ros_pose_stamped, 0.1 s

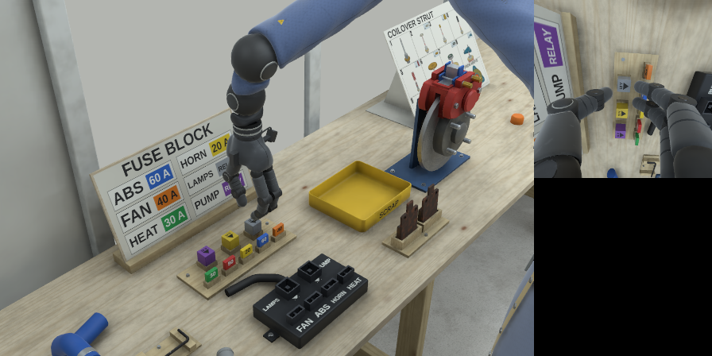R 747 -165 875, 0 0 -100, -98 22 0, 34, tips 0 -29 177, 15 28 178, -15 28 178. Camera 115 756 1688, 45 -70 -56, -85 -52 -3
pose: {position: {x: 0.7466, y: -0.1650, z: 0.8750}, orientation: {x: -0.626, y: 0.780, z: -0.002, w: 0.002}}
gripper: {position: 0.0342}
thumb: {thumb_x: 0.0000, thumb_y: -0.0292, thumb_z: 0.1766}
index: {index_x: 0.0152, index_y: 0.0275, index_z: 0.1783}
middle: {middle_x: -0.0152, middle_y: 0.0276, middle_z: 0.1783}

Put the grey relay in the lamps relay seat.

pose: {position: {x: 0.7445, y: -0.1654, z: 0.8564}, orientation: {x: -0.626, y: 0.780, z: -0.001, w: 0.001}}
thumb: {thumb_x: 0.0000, thumb_y: -0.0298, thumb_z: 0.1766}
index: {index_x: 0.0152, index_y: 0.0280, index_z: 0.1784}
middle: {middle_x: -0.0152, middle_y: 0.0280, middle_z: 0.1784}
